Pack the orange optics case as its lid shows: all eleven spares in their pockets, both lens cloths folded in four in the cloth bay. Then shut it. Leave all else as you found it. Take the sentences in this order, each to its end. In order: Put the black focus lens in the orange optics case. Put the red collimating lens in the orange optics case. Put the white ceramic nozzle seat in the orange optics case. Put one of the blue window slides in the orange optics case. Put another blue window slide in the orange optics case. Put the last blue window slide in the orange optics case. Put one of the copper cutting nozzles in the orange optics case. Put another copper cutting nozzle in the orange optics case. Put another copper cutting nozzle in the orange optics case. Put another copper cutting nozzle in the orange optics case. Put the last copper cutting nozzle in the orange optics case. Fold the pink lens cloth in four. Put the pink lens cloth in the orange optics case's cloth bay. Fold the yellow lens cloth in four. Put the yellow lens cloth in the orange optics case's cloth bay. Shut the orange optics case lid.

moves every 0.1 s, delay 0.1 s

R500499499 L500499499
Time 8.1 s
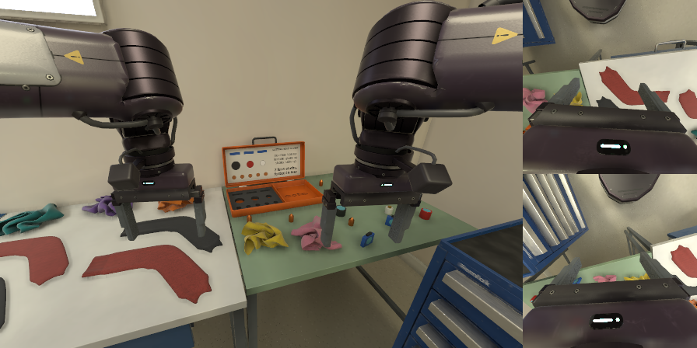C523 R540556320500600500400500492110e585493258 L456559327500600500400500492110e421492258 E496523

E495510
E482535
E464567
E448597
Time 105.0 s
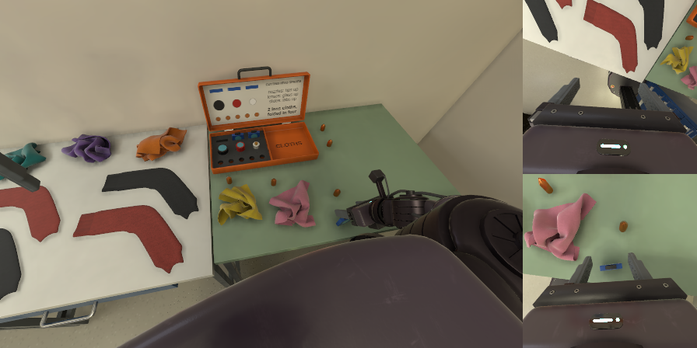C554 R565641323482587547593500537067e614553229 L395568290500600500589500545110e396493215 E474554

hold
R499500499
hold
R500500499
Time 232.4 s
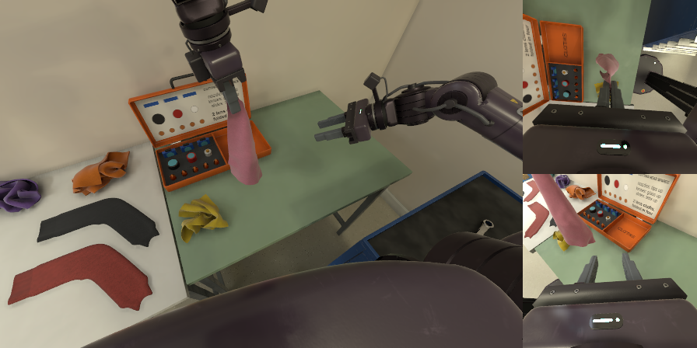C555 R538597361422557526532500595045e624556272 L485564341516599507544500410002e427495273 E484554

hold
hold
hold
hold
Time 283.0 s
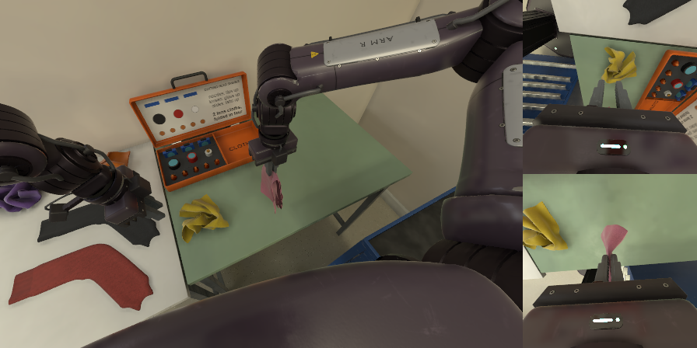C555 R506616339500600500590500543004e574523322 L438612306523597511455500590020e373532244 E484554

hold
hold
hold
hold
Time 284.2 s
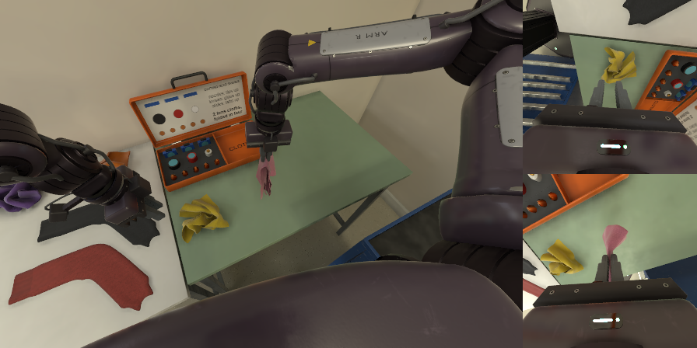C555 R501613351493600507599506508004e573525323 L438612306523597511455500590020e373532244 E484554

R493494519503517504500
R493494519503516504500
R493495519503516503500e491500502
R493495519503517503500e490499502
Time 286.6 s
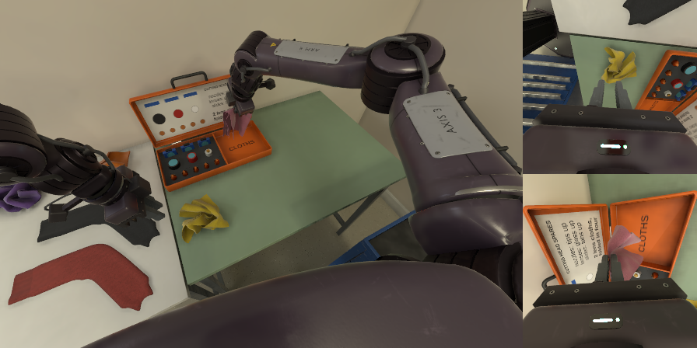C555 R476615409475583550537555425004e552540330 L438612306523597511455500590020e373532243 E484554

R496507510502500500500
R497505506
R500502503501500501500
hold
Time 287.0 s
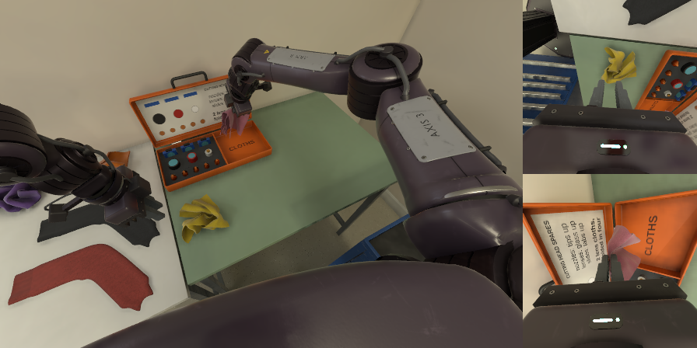C555 R474618413475582551537557426004e547543330 L438612306523597511455500590020e373532243 E484554

hold
hold
hold
hold
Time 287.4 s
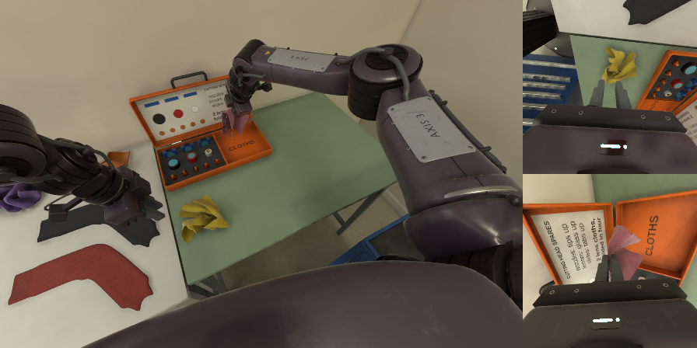C555 R474618413474582551536557427004e547544330 L438612306523597511455500590020e373532243 E484554

R501499498
hold
R503499495
R505499491
R508499486
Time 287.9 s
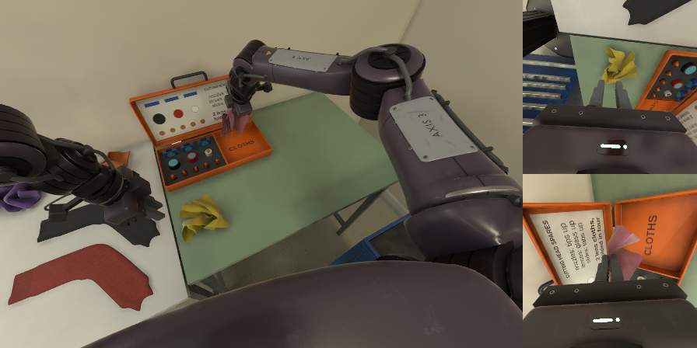C555 R474618412474582551536557427004e548544330 L438612306523597511455500590020e373532243 E484554

R510500481
R511500480e516495499
R511501480
R510503481
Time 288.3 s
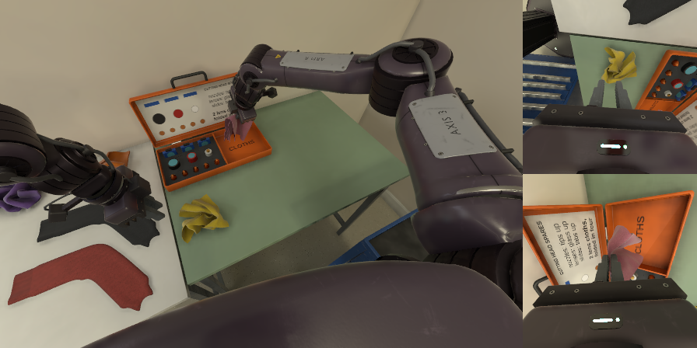C555 R478618405474582552536558427004e556542330 L438611306523597511455500590020e373532243 E484554

R509506483
R507509486
R506511489
R505512490
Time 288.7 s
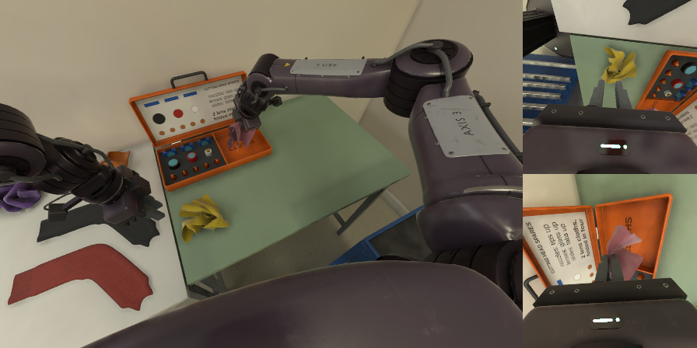C555 R481622398474582551536558427004e563542329 L438611306523597511455500590020e373532243 E484554

R505513491
R504513494
R502513498
R499513502
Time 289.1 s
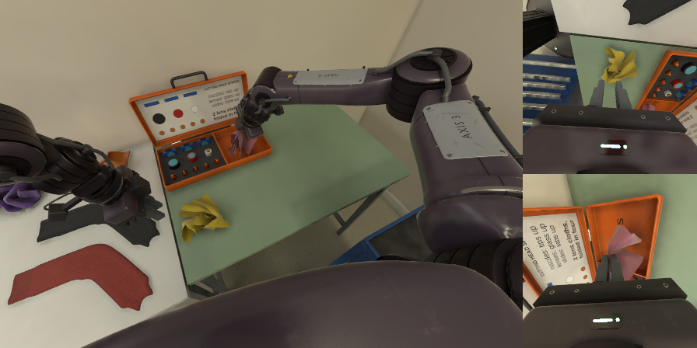C555 R482627395474582551536557427004e565544329 L438611306523597511455500590020e373532243 E484554

R497513505
R497512506
R497512506
R497510507
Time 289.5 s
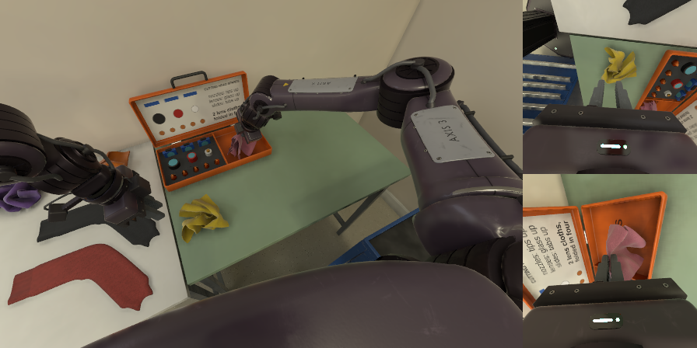C555 R481634398475582551536557426004e562548330 L438611306523597511455500590020e373532243 E484554

R496510508
R497509509e484504501
R496509508e485504501
R496509509e486509500
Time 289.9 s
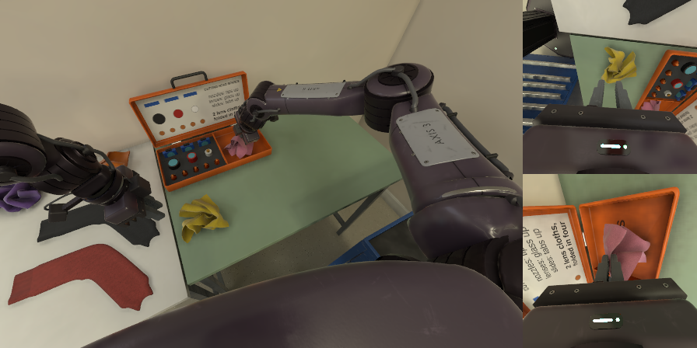C555 R479639402474582551536557427004e556551330 L438612306523597511455500590020e373532243 E484554

R496510508
R496509509
R497509509
R496508508
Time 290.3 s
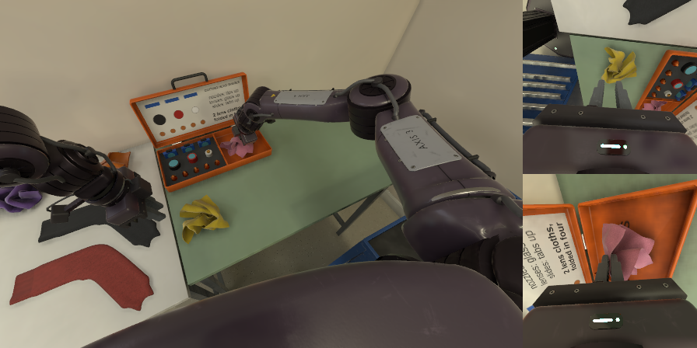C555 R477644406475582551536557426004e552555330 L438613306523597511455500590020e373533244 E484554

R496508507
R497508507
R497509507
R498508508
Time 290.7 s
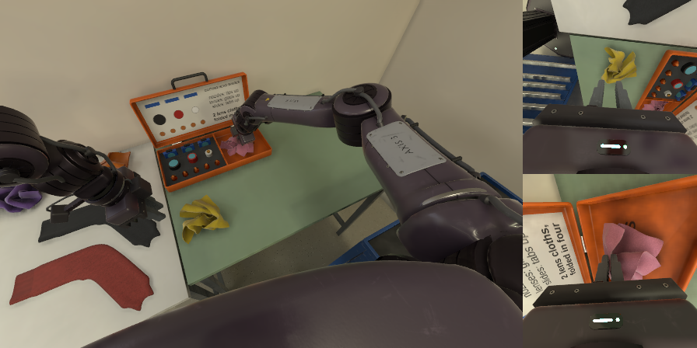C555 R475649410474582551536557426004e546559330 L438612306523597511455500590020e373533243 E484554

R497508507
R497508506
R497508506
R499506505
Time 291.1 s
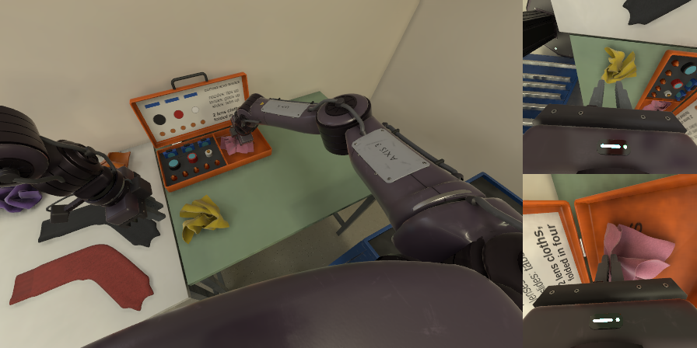C555 R473653414474582551536557426004e537564327 L438612306523597511455500590020e373533243 E484554

R499503503
R500501501
hold
hold
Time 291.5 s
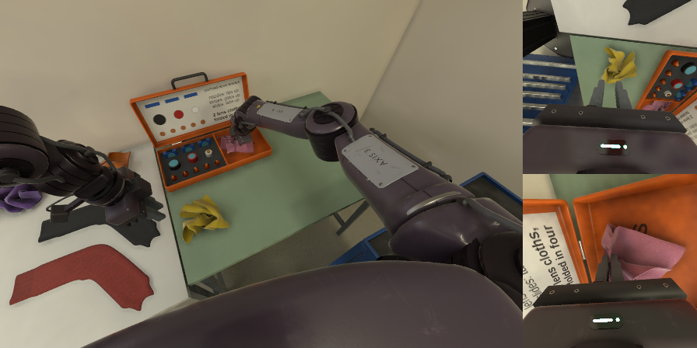C555 R472655416474582551536557426004e534566326 L438612306523597511455500590020e373533243 E484554

hold
hold
hold
R503498498
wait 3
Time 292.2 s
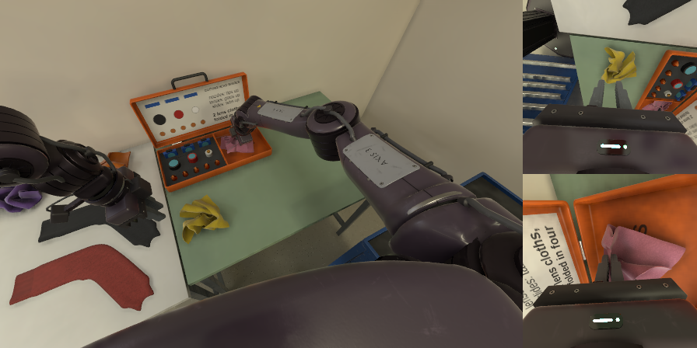C555 R473654416474582551536557427004e535566326 L438612306523597511455500590020e373533243 E484554

R502495497 L503497500501500499503
R503491495 L506494502501500498505
R504486494 L508491504502500497500
R505483492 L510489505502500496509
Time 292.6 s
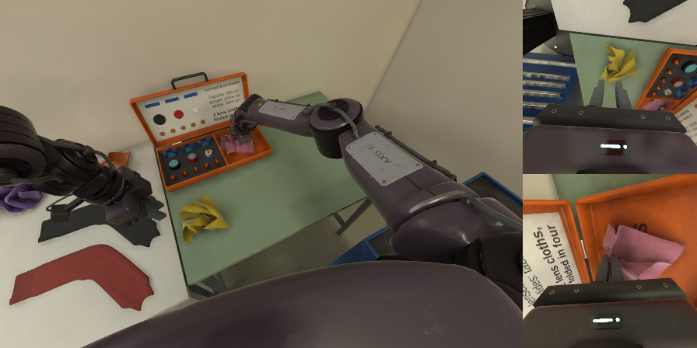C555 R473653415474582551536557427004e537564327 L439611307525596512455500590020e373533243 E484554

R505480492 L511489505502500496500
R504480492 L511488506502500496503
R505481492 L510488505502500496500
R505480492499500500500 L510489505502500496504
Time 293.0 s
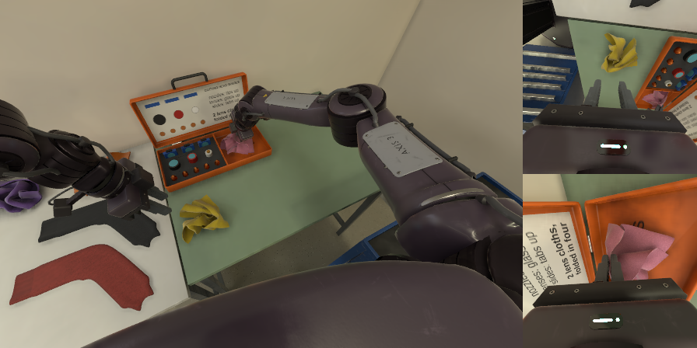C555 R474645412474582552536558427004e544558329 L443607309530594515455500590032e373532243 E484554

R506478490498500499500e506483502 L510488505503500496500
R506476489498500499500e506481502 L510488505503500496503
R506475488497500498500e506486500 L510488505502501495500
R507475488497500498500e506487500 L511488506502500495504
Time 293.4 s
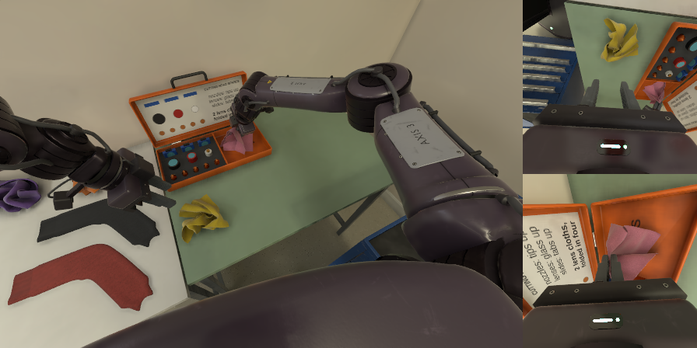C555 R476634408475583550537556426004e550549330 L447601312536591518455500589039e373532242 E484554

R506476489497500499500 L511490506502500496500
R506476489497500499500 L511491506502500496503
R506476488497500499500 L512490507502500496500
R507475488497500499500 L512490507502500496500
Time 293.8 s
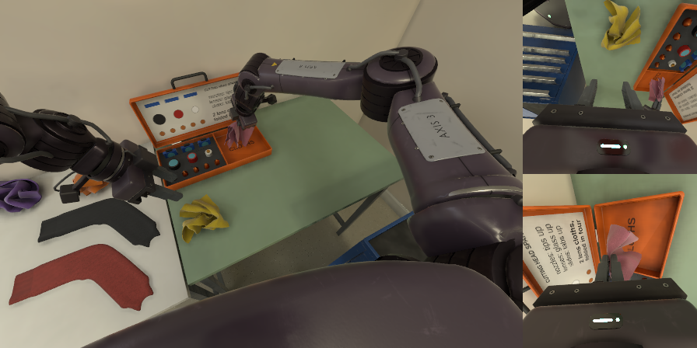C555 R479623403477586546538551423004e555542330 L452596316543588521456500590046e373532244 E484554

R507477485497500498500 L512492507502500496500
R509479482496500498500 L512493507502500496503
R510482478494500497500 L512493507502500496500
R513484474493500496500 L512493507502500497500
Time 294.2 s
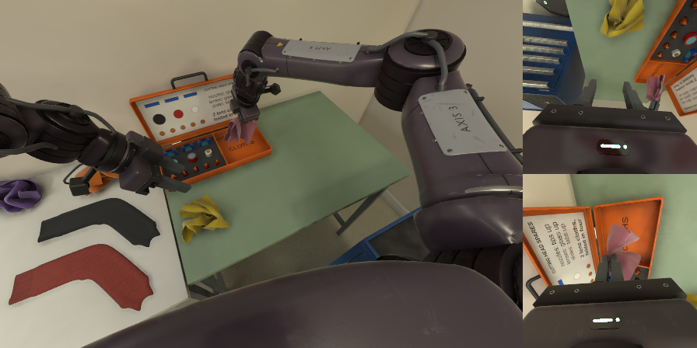C555 R481614397479588542539547421004e558538329 L456593319548585523456500590049e374532245 E484554

R514487470492500496500e505489497 L512494508502500497500
R514488470492500497500e506488496 L513494508502500497503e504497509
R514489470492500496500 L513494508502500496500e504497508
R514489469492500496500e504487496 L512494508502500496500
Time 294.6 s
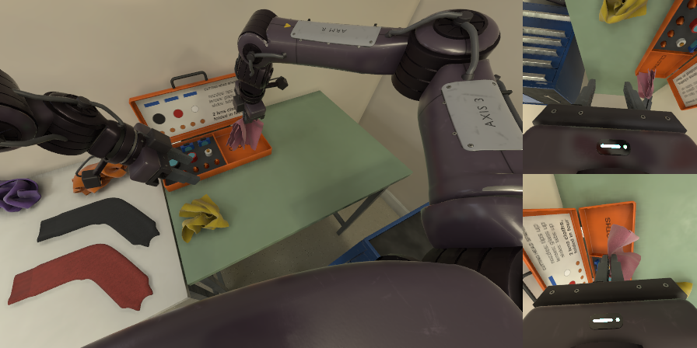C555 R487608385484593532541536416004e563532328 L461590323552582525456500590052e375531248 E484554

R513489469492500496500e504482494 L512495508502500497500
R513489470493500496500e502477492 L512494508502500497504
R514488470492500496500e502474490 L512495507502500496500
R514488469492500496500e501476490 L512495507502500496500
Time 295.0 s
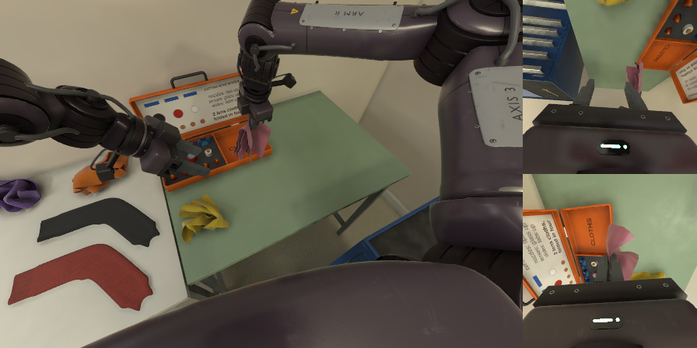C555 R493603372490597521543524413004e565524325 L466588327556578527456500590056e376531251 E484554

R513488469492500496500e501477489 L512494508502500497500
R514489470492500496500e502480489 L512494508502500497503
R514489470492500497500e502481489 L512494507502500497500
R513489471493500497500e502484490 L512494508502499496500
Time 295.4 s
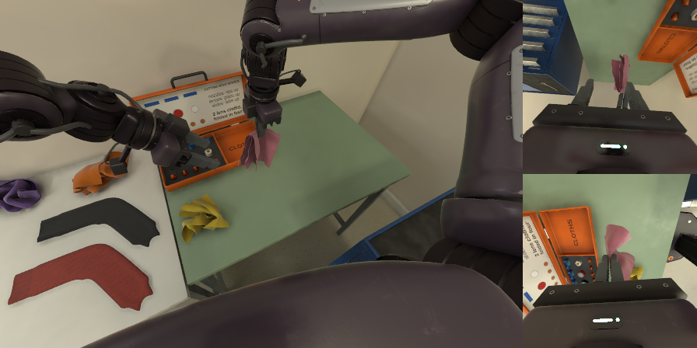C555 R499598359495599510544511411004e567514320 L471586331560574529456500590059e378531255 E484554

R511490476494500497500e501490494 L510496506
R508493483495500498500e499492495 L507497503501500498500
R504496491 L504498502
R502499496499500499500 L501499500
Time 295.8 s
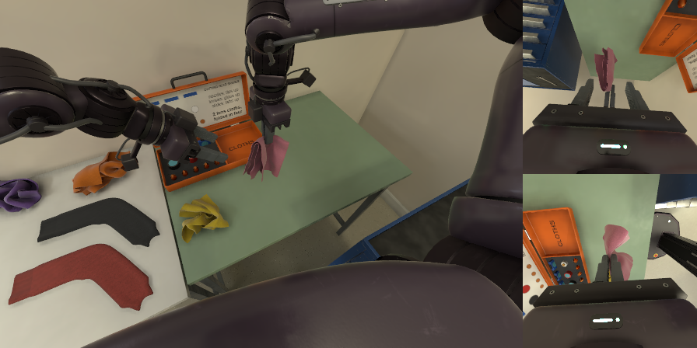C555 R503594349499600501544501410004e569508316 L475584334563571531456500590059e378532257 E484554

hold
hold
hold
R500499499
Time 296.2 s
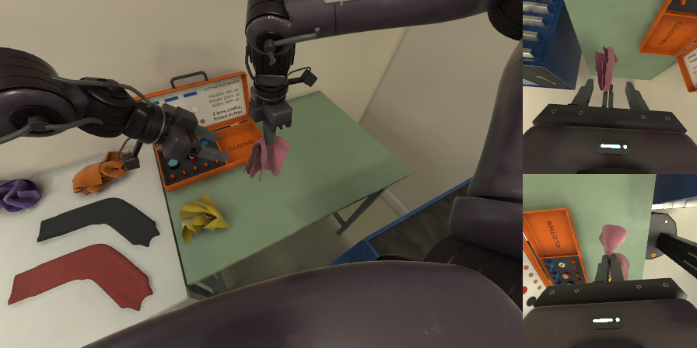C555 R503594348500600500544500410004e569507315 L476584334563571531456500590059e379532257 E484554

R499500499
hold
hold
hold
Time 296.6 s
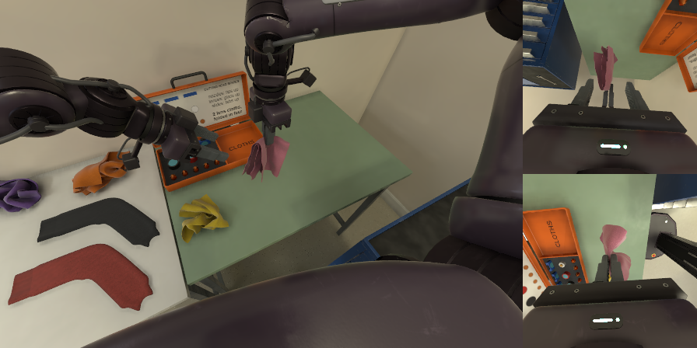C555 R503594348500600500544500410004e569508315 L476584334563571531456500590059e379532257 E484554

hold
hold
hold
hold
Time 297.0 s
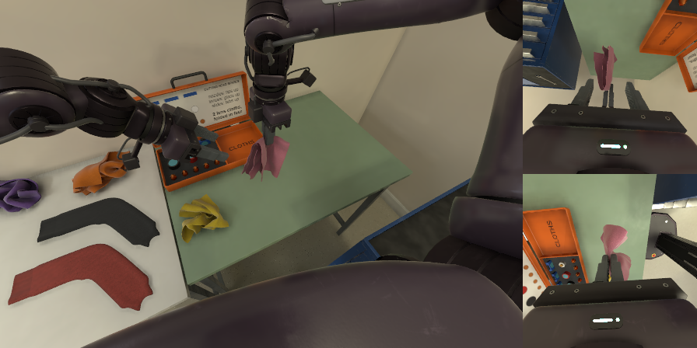C555 R503594348500600500544500410004e569508315 L476584334563571531456500590059e379532257 E484554

hold
hold
hold
hold
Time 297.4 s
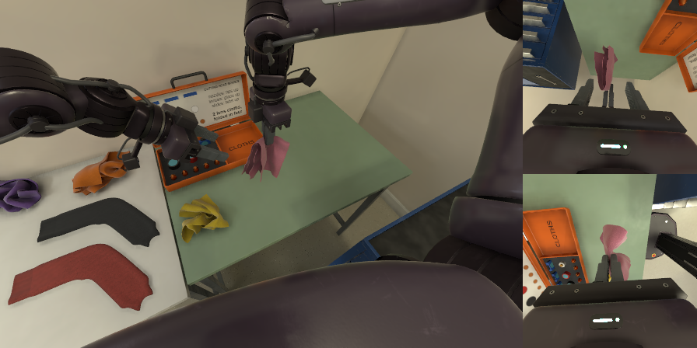C555 R503594348500600500544500410004e569508315 L476584334563571531456500590059e379532257 E484554

hold
hold
hold
L506500500501499499500
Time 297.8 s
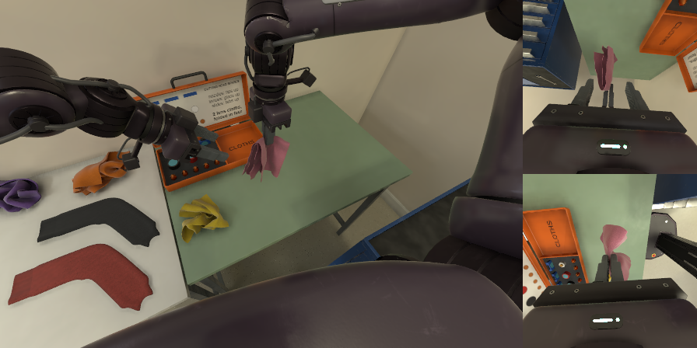C555 R503594348500600500544500410004e569508315 L476584334563571531456500590059e379532257 E484554

L511500501501497499500
L517501503501495498500
L521502504502494497500
L523503505502493497500
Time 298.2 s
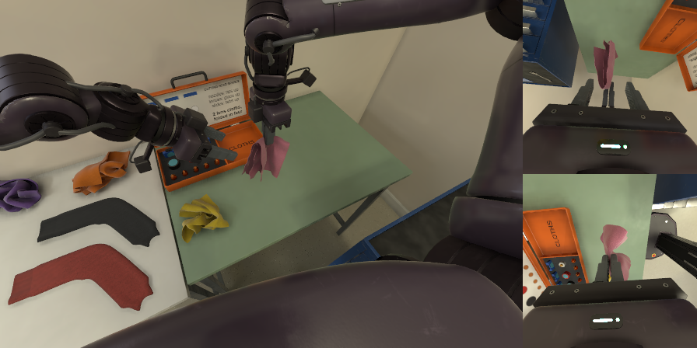C555 R503594348500600500544500410004e569508315 L482585336563568537450500586059e380533261 E484554

L523502505502493497500
L522502505502494498500
L520504504502495498500e512500516
L515505505
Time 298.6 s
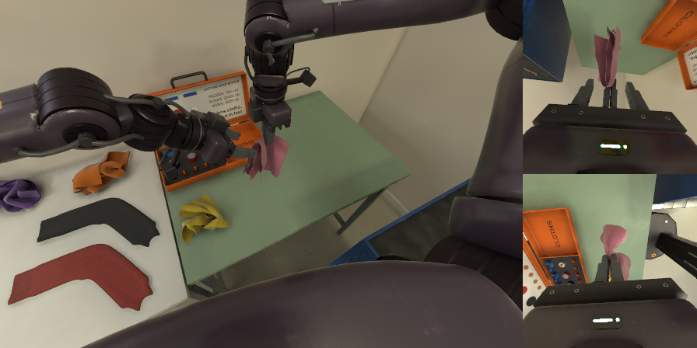C555 R503594348500600500544500410004e569507315 L492587338562565544442500581059e385533268 E484554

L511507505
L509508505500499500500
L508508504
L508508504
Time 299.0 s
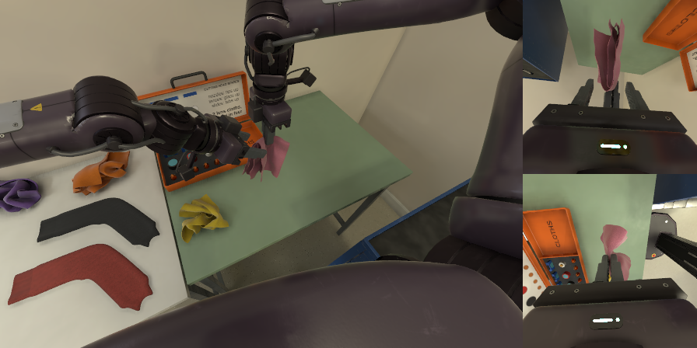C555 R503594348500600500544500410004e569507315 L496590341562565545441500581059e388534272 E484554

L508508505
L507506504
L505504502
hold
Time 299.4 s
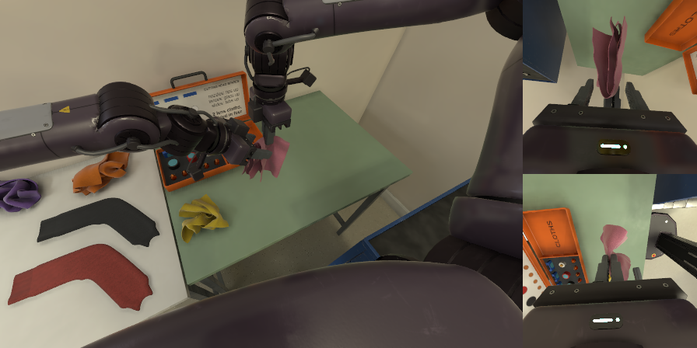C555 R503594348500600500544500410004e569507315 L499593343561565545441500581059e391536276 E484554

L500500499
hold
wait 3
L501499499500500500460
L501499499500500500460
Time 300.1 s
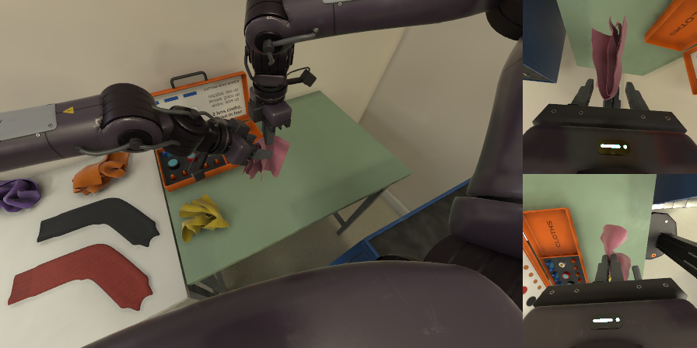C555 R503594348500600500544500410004e569507315 L499593343561565545441500581059e391536276 E484554

L500499498500500500460
hold
L500499499500500500460
L500499499500500500464
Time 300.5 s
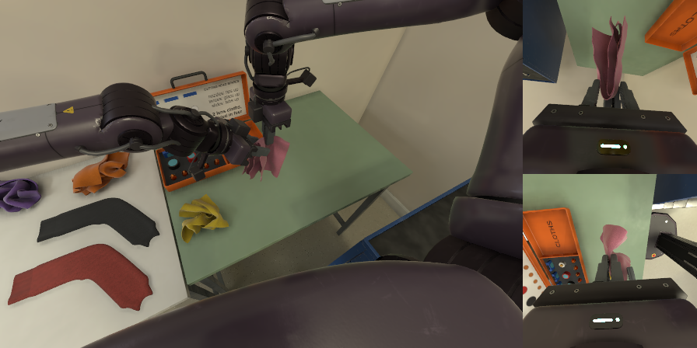C555 R503594348500600500544500410004e569507315 L499593343561565545441500580022e391536276 E484554

hold
hold
hold
hold
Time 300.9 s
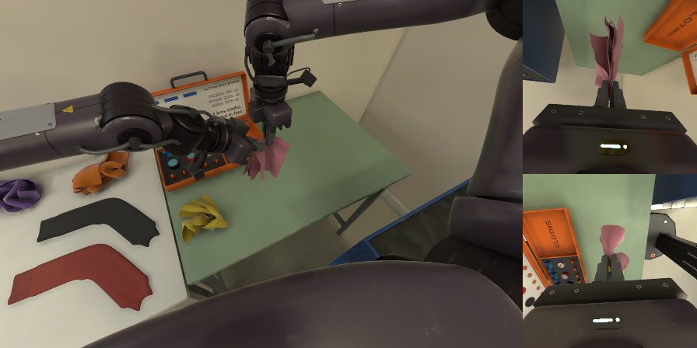C555 R503595348501600499545499410005e569507315 L498593344561565546440500580004e391536276 E484554

hold
hold
hold
hold
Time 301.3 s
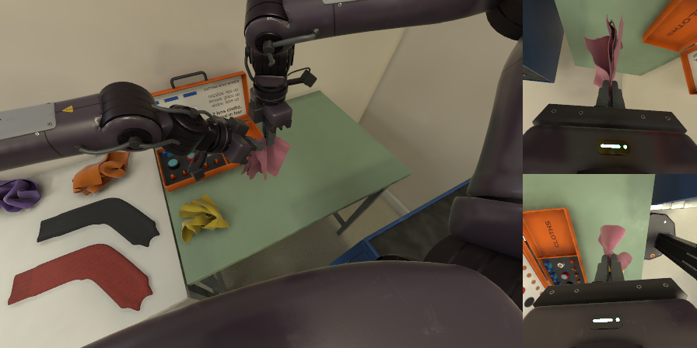C555 R503594348501600499545499411005e569507315 L498593344561565546439500580004e391536276 E484554

hold
hold
hold
hold
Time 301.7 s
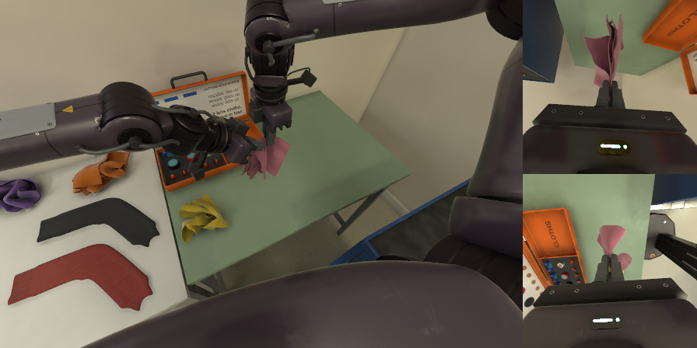C555 R504594348501600499545499411005e569507315 L498593344561565546439500580004e391536276 E484554

hold
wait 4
R498499501500500503500 L503499495499503502500
R497499500498500506500 L502499495497503504500
R496500500497501509500 L502499496495504507500
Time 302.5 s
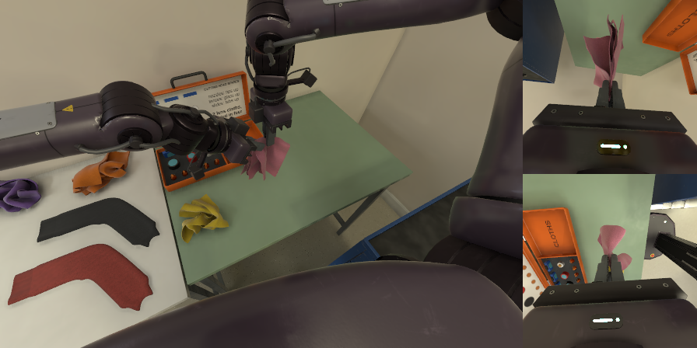C555 R503595348499600499545499411005e570508315 L498593344560566546440499580004e392536277 E484554

R495500499496501511500 L502499496493504510500
R495500499495501513500 L502499496493504511500e521479511
R495500499495500513500 L501499496493504511500
R494499498495500513500 L501498496493504511500
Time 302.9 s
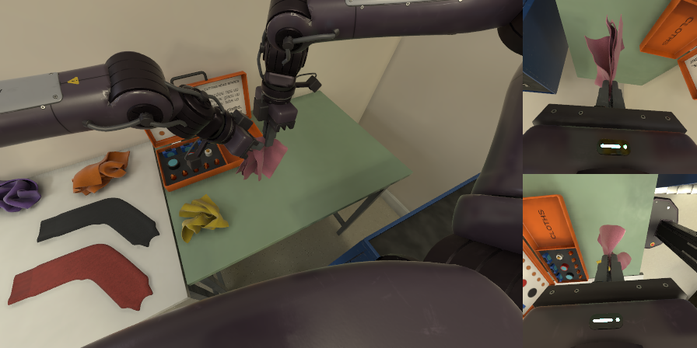C555 R502595347485599492545499410005e577513315 L498593344552577538443498582004e398529280 E484554

R494499498494501513500 L500498497492504511500
R494499498494501513500 L500498497492504511500
R494499498495500512500 L500498497493504511500
R494498498495500512500 L499498497493504510500
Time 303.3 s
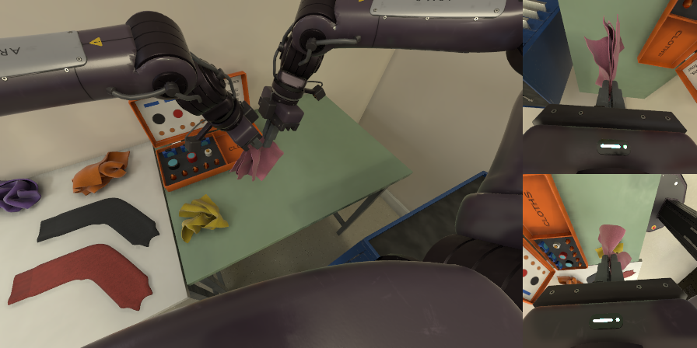C555 R501596347468593483544499410005e586519315 L497592344539588526447498585004e407521284 E484554

R494498497495501513500 L498498497493504510500
R494498497494501513500 L498498498493503511500
R495498498494500512500 L498498498493503511500
R496498498495500512500e509512498 L497498498493503511500
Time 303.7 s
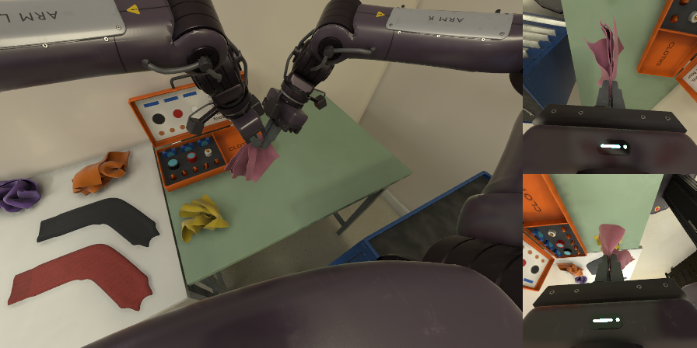C555 R499596346452584476544500410004e592526314 L496591344525596515451499587004e419515287 E484554

R496498497495500512500e509512497 L497498498494503511500
R497498497495500510500e508511498 L497498498495503509500
R498499498497500507500 L497498498496502506500
L498499499498501503500
